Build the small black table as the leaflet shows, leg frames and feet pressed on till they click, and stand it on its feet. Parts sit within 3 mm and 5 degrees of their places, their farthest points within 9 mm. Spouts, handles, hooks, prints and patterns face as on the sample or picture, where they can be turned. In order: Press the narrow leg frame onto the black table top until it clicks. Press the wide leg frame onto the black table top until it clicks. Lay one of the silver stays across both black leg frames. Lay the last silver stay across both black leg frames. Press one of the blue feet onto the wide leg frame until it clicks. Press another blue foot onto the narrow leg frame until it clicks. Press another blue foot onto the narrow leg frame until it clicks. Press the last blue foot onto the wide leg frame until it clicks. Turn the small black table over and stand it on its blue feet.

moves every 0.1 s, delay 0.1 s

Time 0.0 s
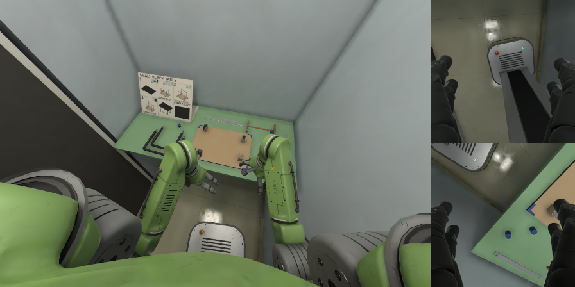C556 R543658311494600502456495590126t518426647i518574647m482574647r482426647e550617235 L483648301510599505594492466126t518574647i518426647m482426647r482574647e445618235

hold
B502503500
L500500499 B507512500
R499500500 L499500500 B513525500
B519536499
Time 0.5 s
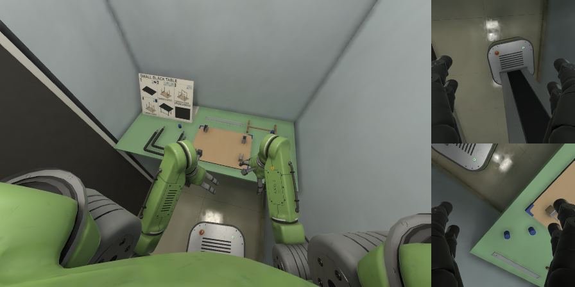C556 R542658311493600502456495590126t518426647i518574647m482574647r482426647e549617236 L482648301510599505594493466126t518574647i518426647m482426647r482574647e444618235

B524545499
B528552499
B530555499
B530555499
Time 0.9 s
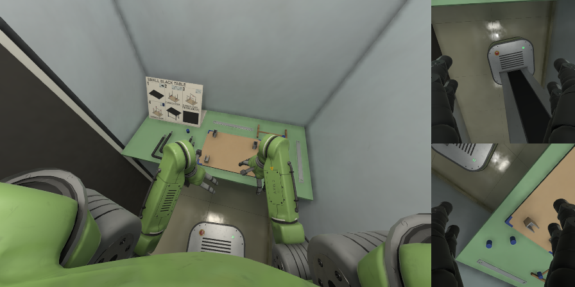C556 R542658311494600502456495590126t518426647i518574647m482574647r482426647e553617234 L482648301510599505594492466126t518574647i518426647m482426647r482574647e448618232

B527551499
B524545499
R503499497 B520537500
B514526500
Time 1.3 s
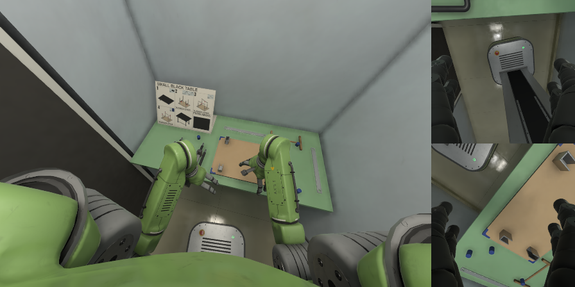C556 R543658310494600502456496590126t518426647i518574647m482574647r482426647e553617233 L483649300511599505594491466126t518574647i518426647m482426647r482574647e448618232

B507514500
hold
hold
hold
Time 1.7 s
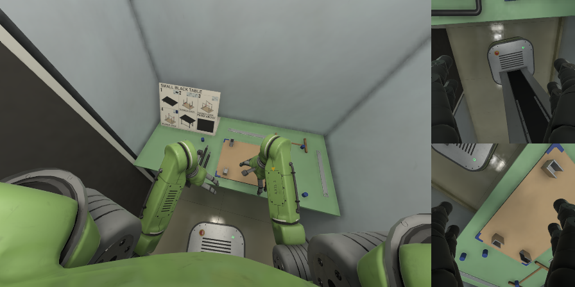C556 R544658310494600502456496590126t518426647i518574647m482574647r482426647e552616234 L484649300511599505594492466126t518574647i518426647m482426647r482574647e446618234

hold
hold
hold
R497501502500498500500t500505500i500495500m500495500r500505500 L496503503501498499500t500494500i500506500m500506500r500494500
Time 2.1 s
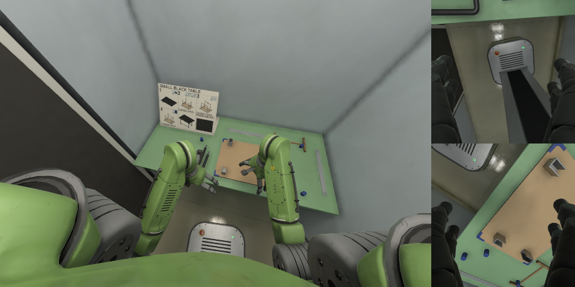C556 R543658311494600502456495590126t518426647i518574647m482574647r482426647e550617236 L482648301510599505594492466126t518574647i518426647m482426647r482574647e444618235

R497503503499495501500t500511500i500489500m500489500r500511500 L497505505502494499500t500489500i500511500m500511500r500489500
R496506505499491502500t500511500i500489500m500489500r500511500e499505511 L495509509504489499500t500489500i500512500m500512500r500488500e501505500
R496508508498488502500t500509499i500489499m500489499r500511499 L493514514505485498500t500491500i500511500m500511500r500489500
R495510510498484502500t500507500i500489500m500489500r500511500 L492517517506483497500t500493500i500511500m500511500r500489500
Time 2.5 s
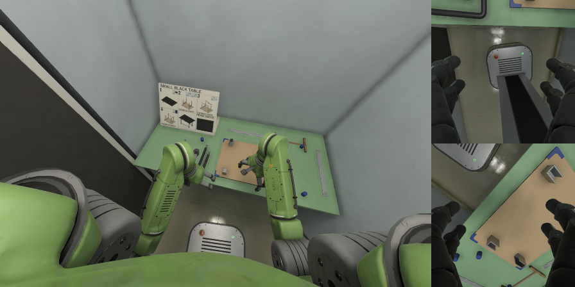C556 R541659312492600500448496585109t518437647i518562647m482562647r482438647e550617238 L481651304511599510597491477109t518563647i518438647m482438647r482562647e445619234

R494510513498482503500t500505500i500489500m500489500r500511500 L490517519506482497500t500495500i500511500m500511500r500489500
R495512513498481504500t500506500i500488500m500488500r500512500 L489517519506481497500t500495500i500511500m500511500r500489500
R497511513498481505500t500507500i500489500m500489500r500511500 L489517519505481496500t500494500i500511500m500511500r500489500
R500511512498481505500t500508500i500496500m500496500r500504500 L490517519504481496500t500492500i500511500m500511500r500489500
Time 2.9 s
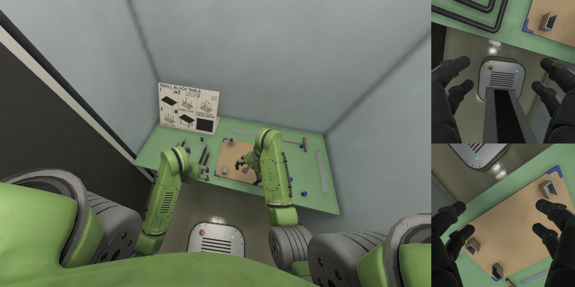C556 R539664318488599493427496569087t518445647i518549647m482549647r482451647e550617245 L477658312512597521599487503088t518555647i518451647m482451647r482549647e446628233

R503511511499482505500t500508500i500495500m500495500r500505500 L490517520503481496500t500491500i500511500m500511500r500489500
R504510510499482505500t500508500i500496500m500496500r500504500 L489518520501480496500t500491500i500505500m500505500r500495500
R505509510500482505500t500499500i500495500m500495500r500505500 L489518520500480495500t500491500i500504500m500504500r500495500
R505509510500481505500t500511499i500479497m500479497r500521497 L490518520499481496500t500492500
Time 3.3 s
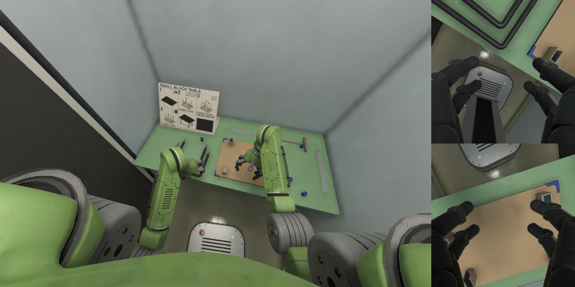C556 R540669323483598487412491547071t518455647i518542647m482543647r482458647e550616253 L472666322511596526593481531067t518544647i518461647m482461647r482539647e448633235

R506509510499481506500t500502500i500499500m500499500r500501500 L490517520498481497500t500499499i500507499m500507499r500493499
R508508509500482506500t500501500i500502500m500502500r500498500 L489517520497481497500t500489498i500521496m500521496r500480496
R509508508500482506500t500499500i500510501m500510501r500490501 L490517520496481497500t500497500i500503500m500503500r500498500
R510508507500482506500i500505500m500505500 L490517519495481498500i500494501m500494501r500506501
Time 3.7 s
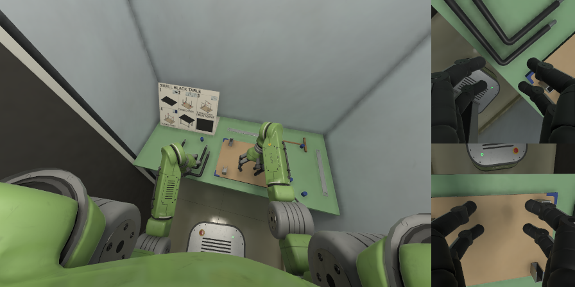C556 R543673326479596481404483521064t518458647i518538647m482538647r482462646e552615261 L468674330509596525579478557045t518535646i518474645m482474645r482526645e451637241

R510506507500482507500 L491517518494482498500
R511506506501482507500r500499500 L491518518493482499500
R511506507501483508500 L491518517492482499500
R512506506501483508500 L492518516491482500500
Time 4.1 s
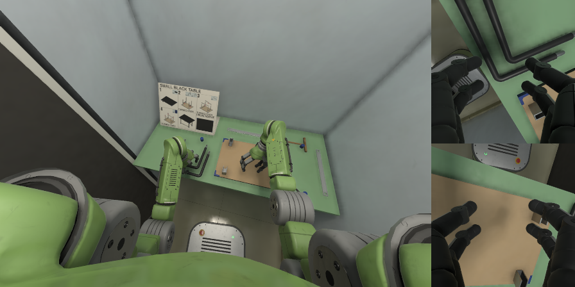C556 R547676330475593475404473495066t518459646i518541647m482541647r482459647e554613268 L464682339505598517560483578056t518536647i518464647m482464647r482536647e452638252

R513505506501483508500 L492519515491482501500
R513504505501482508500 L493519513492483501500
R514504504502482508500 L494518511493485501500
R514503504502483508500 L496514507494489501500
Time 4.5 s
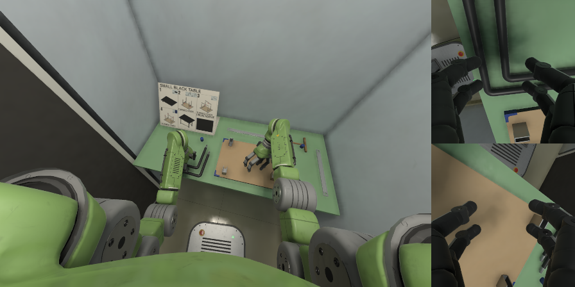C556 R552678332471590468413461470066t518459646i518541646m482541646r482459647e557610276 L460691344502600505538495592056t518536647i518464647m482464647r482536647e453638264

R515503503502483509500 L498509504496493501500
R515502503502483510500 L499503501499496501500
R515502503502484509500
R514501502502486508500
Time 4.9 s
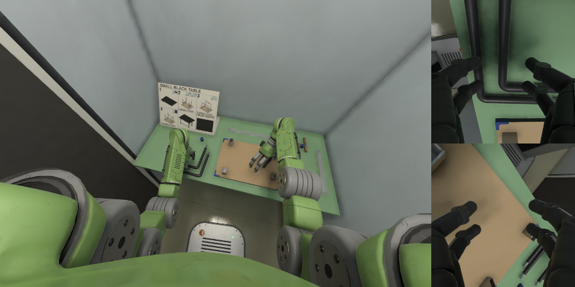C556 R559680334467587463429451449066t518459646i518541646m482541646r482459647e561607283 L460694346500600500529500596056t518536647i518464647m482464647r482536647e454638269

R512501501502488507500
R508501501501491506500
R505500501501494503500
hold
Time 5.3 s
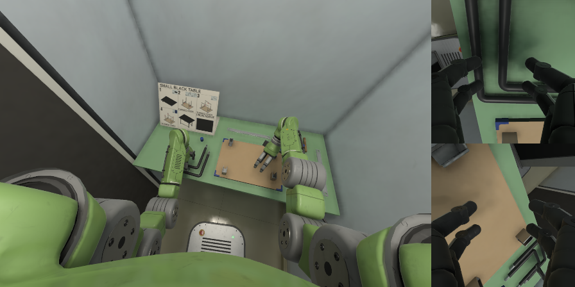C556 R563680335464584459444445438066t518459646i518541646m482541646r482459647e565603289 L459694346500600500529500596056t518536647i518464647m482464647r482536647e453638269

Re500499501 Le500505503
R500499498500500500500
hold
hold
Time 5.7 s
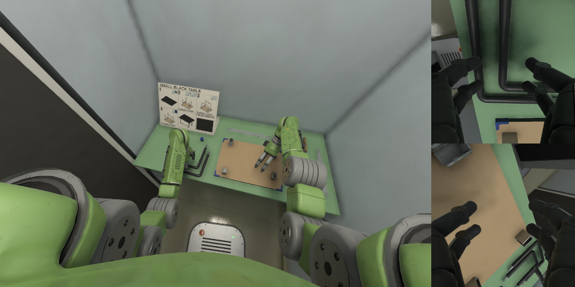C556 R564680335465584459445446437066t518459646i518541646m482541646r482459647e566603290 L460694346500600500529500596056t518536647i518464647m482464647r482536647e454639269

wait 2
R499499498 L500499499
R499499497
hold
R500499499
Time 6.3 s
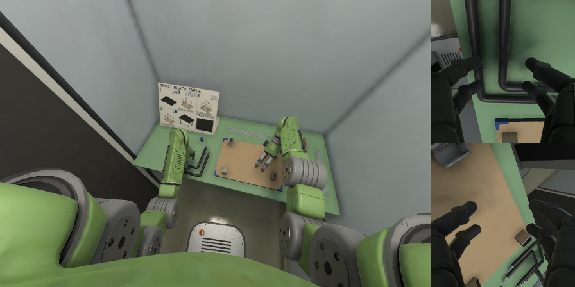C556 R564680334465584459445446437066t518459646i518541646m482541646r482459647e566603290 L460694346500600500529500596056t518536647i518464647m482464647r482536647e454639269

hold
hold
L502502499t500495500i500505500m500505500r500495500
L503506498500501500500
L503512498t500495500i500505500m500505500r500495500
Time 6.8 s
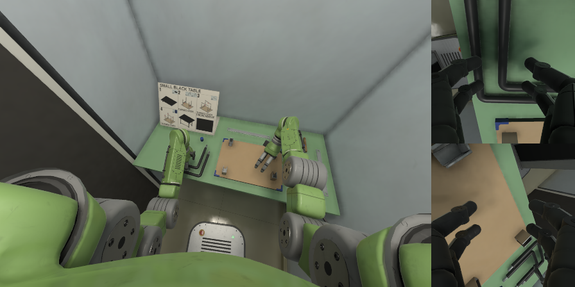C556 R564680334465584459445446437066t518459646i518541646m482541646r482459647e566603290 L460694346500600500529500596052t518534647i518466647m482466647r482534647e454639269

L502516499t500495500i500505500m500505500r500495500
L502516499t500495500i500505500m500505500r500495500
L501515499t500495500i500505500m500505500r500495500
L500511499t500495500i500506500m500506500r500495500
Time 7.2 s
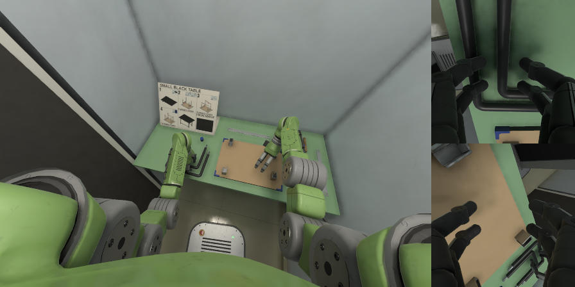C556 R564680334465584459445446437066t518459646i518541646m482541646r482459647e566603290 L461701346500600500530500595040t518527647i518472647m482472647r482528647e454640269

L499509499t500495500i500506500m500506500r500495500
L499506499t500495500i500506500m500506500r500495500
L500504499t500495500i500506500m500506500r500495500
L500503498t500495500i500505500m500505500r500495500
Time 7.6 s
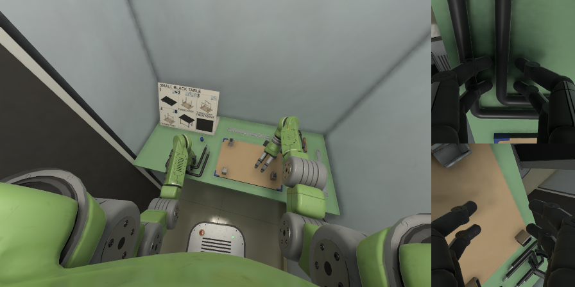C556 R564680334465584459445446437066t518459646i518541646m482541646r482459647e566603290 L461704346500600500530500595027t518521647i518478647m482478647r482523647e454640269

Lt500495500i500505500m500505500r500495500
Lt500495500i500505500m500505500r500495500
Lt500495500i500505500m500505500r500495500
Lt500495500i500505500m500505500r500495500
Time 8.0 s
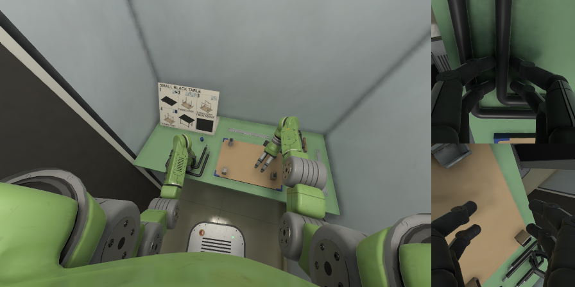C556 R564680335465584459445446437066t518459646i518541646m482541646r482459647e566603290 L461704346500600500530500595016t518515647i518483647m482483647r482517647e454640270

Lt500499500i500501500m500501500r500495500
Lr500495500
Lt500492497i500511496m500510496r500491496
Lt500480491i500527487m500527487r500475487
Lt500471483i500540475m500540475r500463475
Lt500470481i500542472m500542472r500461473
Lt500470482m500541473
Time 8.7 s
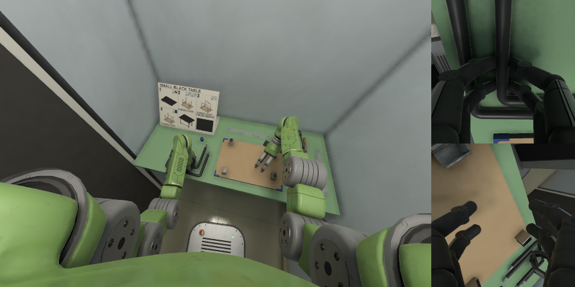C556 R564680334465584459445446437066t518459646i518541646m482541646r482459647e565603290 L461704346500600500530500595010t518512646i518485646m482486646r482512645e454640269

L499501497i500541473
L499497497
L500490498
L500478499
L500467500
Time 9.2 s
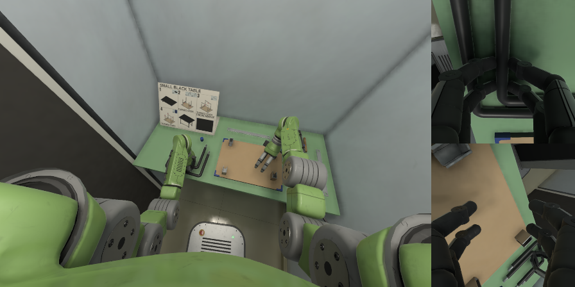C556 R564680334465584459445446437066t518459646i518541646m482541646r482459647e566603290 L461703346500600500530500595010t518511646i518485646m482486646r482512645e454640269

L499463500
L500464499
L500471499
L500482499
